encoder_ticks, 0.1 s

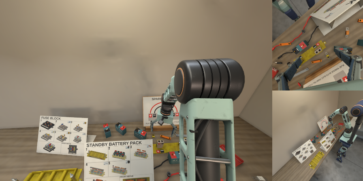R joints -3 21 -11 112 5 48 7, 463 -50 238, 0 0 -100, 31 95 0, 130. Torso joints 450. Base. Camera 11 135 798, 90 0 -44, 0 -100 0
2018,2284,1924,3328,2107,2589,2125,130,450,0,0,2048

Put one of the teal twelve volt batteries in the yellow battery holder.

1979,2350,1932,3278,2124,2568,2203,130,450,0,0,2048
